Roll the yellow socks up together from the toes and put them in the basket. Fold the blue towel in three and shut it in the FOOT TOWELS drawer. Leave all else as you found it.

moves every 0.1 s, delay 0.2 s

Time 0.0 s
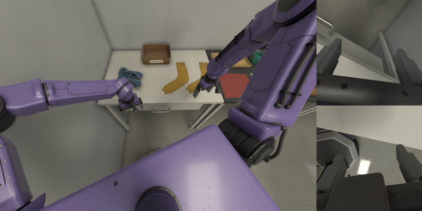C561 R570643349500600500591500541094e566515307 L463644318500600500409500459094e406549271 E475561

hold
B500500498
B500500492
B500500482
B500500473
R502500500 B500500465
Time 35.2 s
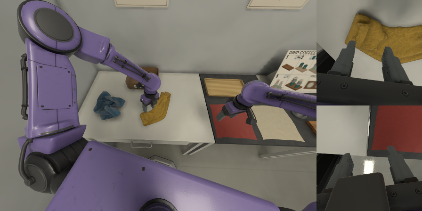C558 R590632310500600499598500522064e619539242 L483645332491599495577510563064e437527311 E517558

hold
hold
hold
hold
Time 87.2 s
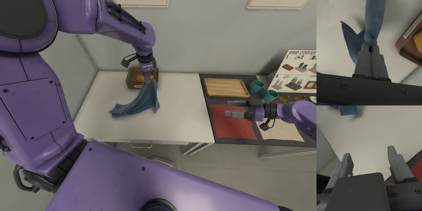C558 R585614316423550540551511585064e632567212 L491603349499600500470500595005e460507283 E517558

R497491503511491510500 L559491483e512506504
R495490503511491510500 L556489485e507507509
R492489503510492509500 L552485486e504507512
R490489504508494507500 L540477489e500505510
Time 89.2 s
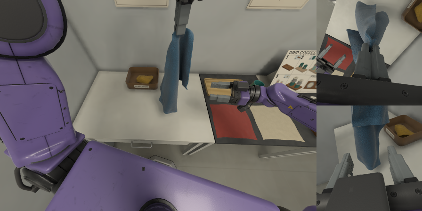C558 R558593326409525532533500594064e630560230 L516541343500600500470500595005e460508284 E517558

hold
hold
hold
hold
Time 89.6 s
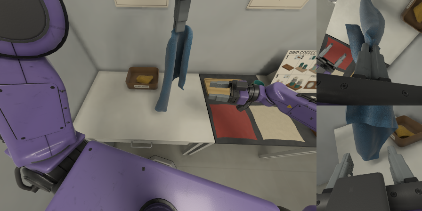C558 R558593326409525532533500594064e630559230 L516540343500600500470500595005e460508284 E517558

hold
hold
hold
hold
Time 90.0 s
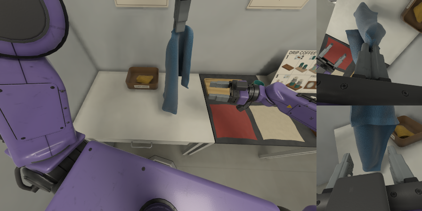C558 R558593326409525532533500594064e630560230 L516540343500600500470500595005e460508284 E517558

hold
hold
hold
hold
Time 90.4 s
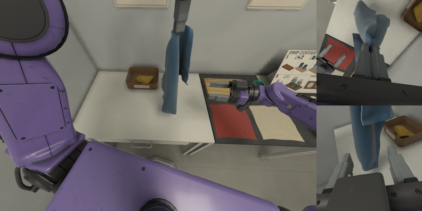C558 R558593326409525532533500594064e630560230 L516540343500600500470500595005e460508284 E517558

hold
hold
hold
hold
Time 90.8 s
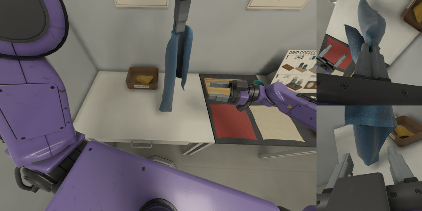C558 R558593326409525532533500594064e630560230 L516540343500600500470500595005e460508284 E517558

hold
hold
hold
hold
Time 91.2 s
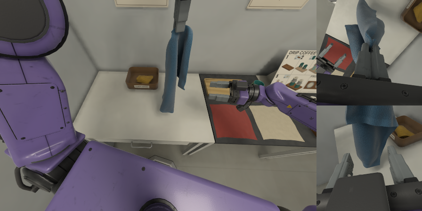C558 R558593326409525532533500594064e630560230 L516540343500600500470500595005e460508284 E517558

hold
hold
hold
hold
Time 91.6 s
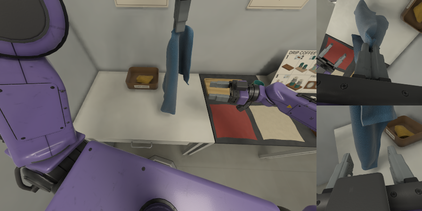C558 R558593326409525532533500594064e630560230 L516540343500600500470500595005e460508284 E517558

hold
hold
hold
hold
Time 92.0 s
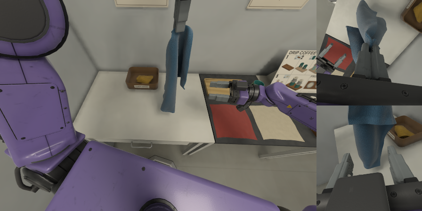C558 R558593326409525532533500594064e630560230 L516540343500600500470500595005e460508284 E517558

hold
hold
hold
hold
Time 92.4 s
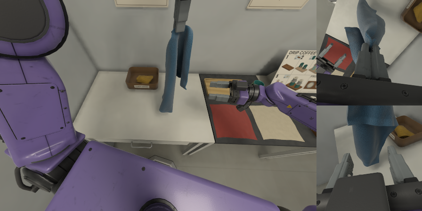C558 R558593326409525532533500594064e630560230 L516540343500600500470500595005e460508284 E517558

hold
hold
hold
hold
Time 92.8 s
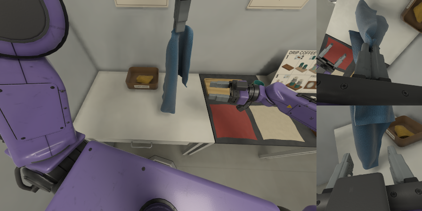C558 R558593326409525532533500594064e630560230 L516540343500600500470500595005e460508284 E517558

hold
hold
hold
hold
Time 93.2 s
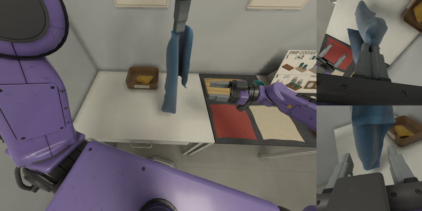C558 R558593326409525532533500594064e630560230 L516540343500600500470500595005e460508284 E517558

hold
hold
hold
hold
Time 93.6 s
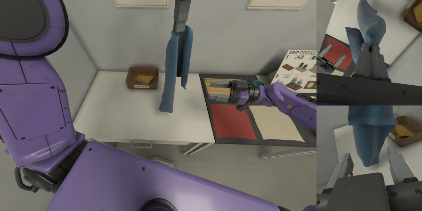C558 R558593326409525532533500594064e630560230 L516540343500600500470500595005e460508284 E517558

hold
hold
hold
hold
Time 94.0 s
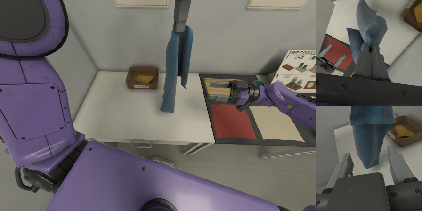C558 R558593326409525532533500594064e630560230 L516540343500600500470500595005e460508284 E517558

hold
hold
hold
hold
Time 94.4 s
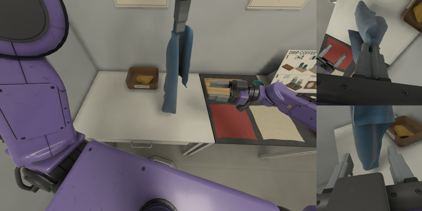C558 R558593326409525532533500594064e630560230 L516540343500600500470500595005e460508284 E517558

hold
hold
hold
hold
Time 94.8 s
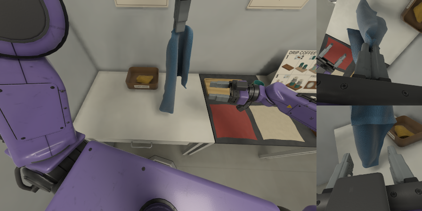C558 R558593326409525532533500594064e630560230 L516540343500600500470500595005e460508284 E517558

hold
hold
hold
hold
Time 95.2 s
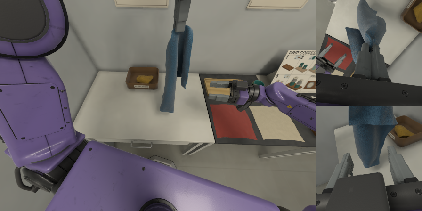C558 R558593326409525532533500594064e630560230 L516540343500600500470500595005e460508284 E517558

hold
hold
hold
hold
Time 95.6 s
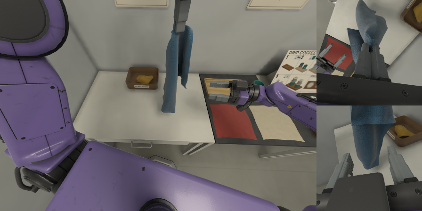C558 R558593326409525532533500594064e630560230 L516540343500600500470500595005e460508284 E517558

hold
hold
hold
hold
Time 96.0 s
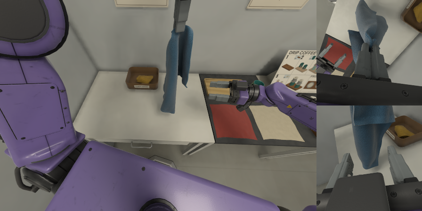C558 R558593326409525532533500594064e630560230 L516540343500600500470500595005e460508284 E517558

hold
hold
hold
hold
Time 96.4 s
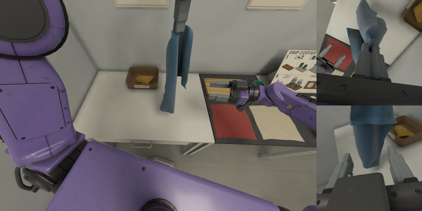C558 R558593326409525532533500594064e630560230 L516540343500600500470500595005e460508284 E517558

hold
hold
hold
hold
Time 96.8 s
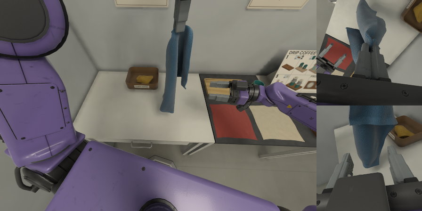C558 R558593326409525532533500594064e630560230 L516540343500600500470500595005e460508284 E517558

hold
hold
hold
hold
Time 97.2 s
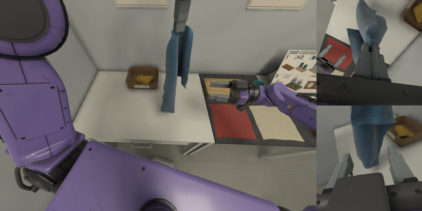C558 R558593326409525532533500594064e630560230 L516540343500600500470500595005e460508284 E517558

hold
hold
hold
hold
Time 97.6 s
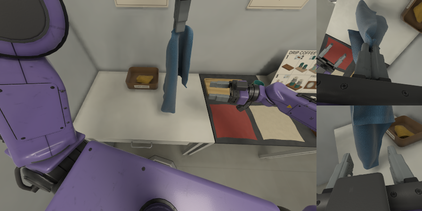C558 R558593326409525532533500594064e630560230 L516540343500600500470500595005e460508284 E517558

hold
hold
hold
hold
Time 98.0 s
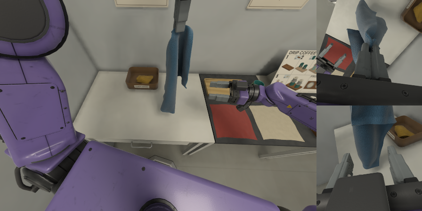C558 R558593326409525532533500594064e630560230 L516540343500600500470500595005e460508284 E517558

hold
hold
hold
hold
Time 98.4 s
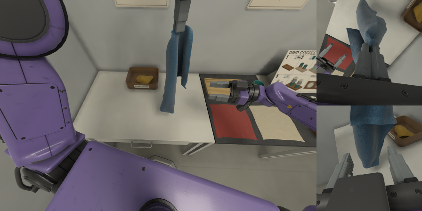C558 R558593326409525532533500594064e630560230 L516540343500600500470500595005e460508284 E517558

hold
hold
hold
hold
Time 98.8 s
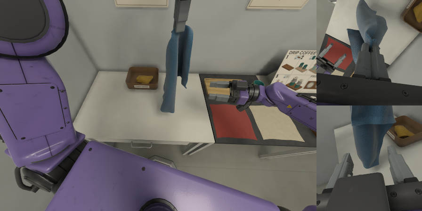C558 R558593326409525532533500594064e630560230 L516540343500600500470500595005e460508284 E517558

hold
hold
R486494498500510501496
R472487496501520502491
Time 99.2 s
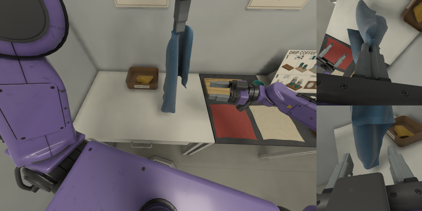C558 R558593326409525532533500594064e630560230 L516540343500600500470500595005e460508284 E517558

R462482493501526502500
R462482492501527501495
R463482494501527502500 L499499499
R465485498501525502500
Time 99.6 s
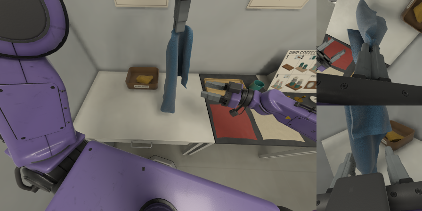C558 R548588325419523553555500584050e631560224 L516540343500600500470500595005e460508284 E517558

R471493506501517501500
R475499514
R478504521
R480505523
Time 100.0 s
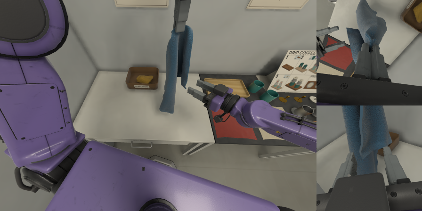C558 R535584325436521574575500566050e629554226 L516540343500600500470500595005e461508284 E517558

R485505517
R491503510500500501474
R496501504
R499500502500501500460
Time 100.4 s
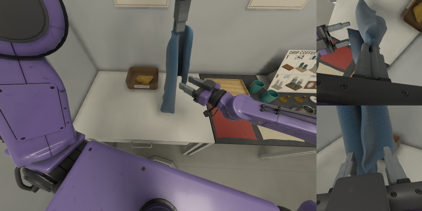C558 R528586333436521574576500565043e626553240 L516540343500600500470500595005e461508284 E517558

R499501502500500500476
R499501502500500500500
hold
hold
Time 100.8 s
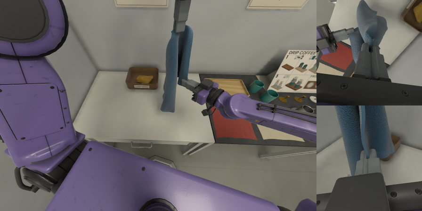C558 R527586334436521574576500565003e625553242 L516540343500600500470500595005e460508284 E517558

hold
hold
hold
hold
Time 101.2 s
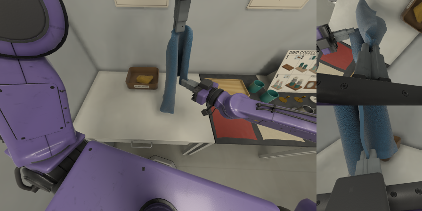C558 R527586334436521574576500565003e625553242 L516540343500600500470500595005e460508284 E517558

hold
hold
B499500501
B492500507
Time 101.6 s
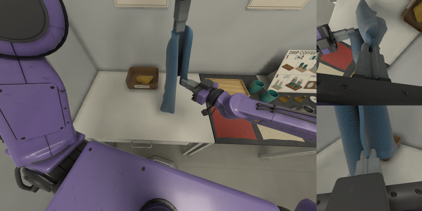C558 R527586334436521574576500565003e625553242 L516540343500600500470500595005e460508284 E517558

B479500518
B464499531
R495497494 L495496493501499499500 B452498541
B444498547
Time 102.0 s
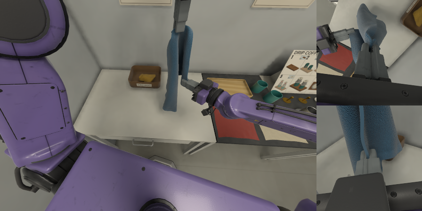C559 R527587333436521574576501565003e625553240 L516541342499600499470501595005e461508285 E517558

B441498548
L501500499 B444498547
B451498542
R503501503 B462499532
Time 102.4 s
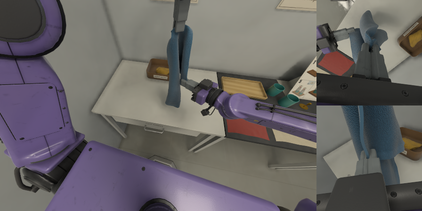C558 R527586334437521574576500565003e628553243 L516539343500600500470500595005e463508288 E517558

B476499520
hold
R503502504 L504502505
hold
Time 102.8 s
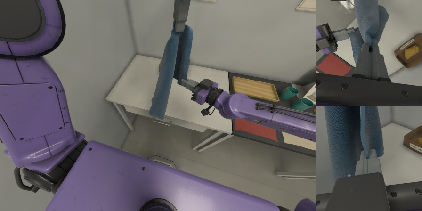C558 R527585334437520575576500565003e626553244 L516539343501600500470500595005e461508285 E517558

hold
hold
hold
hold
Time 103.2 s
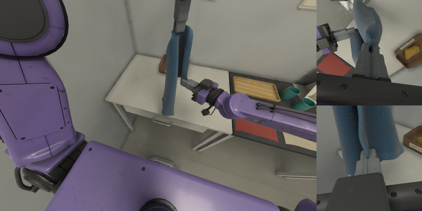C558 R527586334436521574576501565003e625553241 L516540343500600500470500595005e460508283 E517558

hold
hold
hold
hold
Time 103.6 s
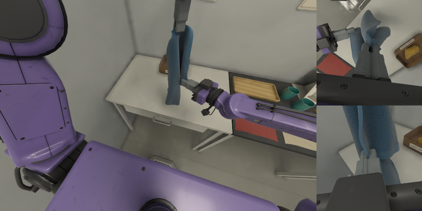C558 R527586334436521574576500565003e625553242 L516540343500600500470500595005e460508284 E517558

hold
hold
hold
hold
